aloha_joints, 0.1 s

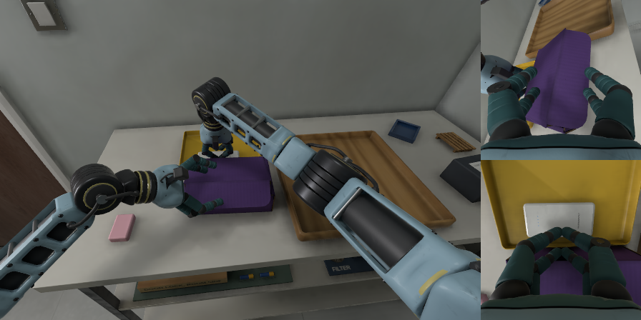R joints 71 5 -51 50 -140 93 -45, 657 -104 70, 26 -6 -96, -22 -98 0, 0, tips 19 -5 130, 19 8 130, -19 7 130, -19 -6 130. L joints 44 33 -49 112 -106 54 -142, 478 -50 130, 24 -83 -50, -87 4 -49, 68, tips 19 42 131, 19 -42 131, -19 -43 131, -19 45 131. Torso joints 614. Base. Head -16 42. Camera 134 -23 520, 71 -20 -68, -28 -96 0
[0.768, 0.567, -0.854, 1.948, -1.853, 0.945, -2.484, 0.61, 0.019, 0.042, 0.131, 0.019, -0.042, 0.131, -0.019, -0.043, 0.131, -0.019, 0.045, 0.131, 1.242, 0.088, -0.889, 0.872, -2.448, 1.615, -0.791, 0.00, 0.019, -0.005, 0.130, 0.019, 0.008, 0.130, -0.019, 0.007, 0.130, -0.019, -0.006, 0.130, 0.614, 0.000, 0.000, 0.000, -0.281, 0.741]

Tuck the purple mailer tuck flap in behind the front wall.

[0.794, 0.540, -0.855, 1.898, -1.844, 0.946, -2.510, 0.60, 0.019, 0.042, 0.131, 0.019, -0.042, 0.131, -0.019, -0.043, 0.131, -0.019, 0.035, 0.131, 1.239, 0.089, -0.890, 0.878, -2.448, 1.616, -0.789, 0.00, 0.019, -0.003, 0.129, 0.019, 0.004, 0.129, -0.019, 0.004, 0.129, -0.019, -0.004, 0.129, 0.614, 0.000, 0.000, 0.000, -0.280, 0.741]
